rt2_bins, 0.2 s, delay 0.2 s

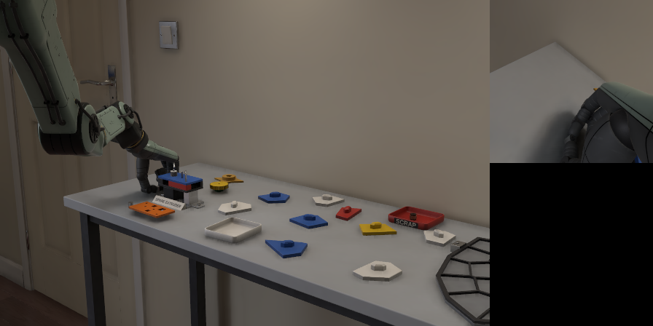R 662 389 -1, 7 0 -100, 100 0 7, 0, tips 22 41 128, 25 67 131, 8 53 83, -14 49 74. Camera -401 -961 499, 70 68 -24, 69 -72 -1

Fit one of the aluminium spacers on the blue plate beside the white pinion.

0 128 127 150 128 128 128 255 128 128 128 128 128 128 128 128 127 128 128 127
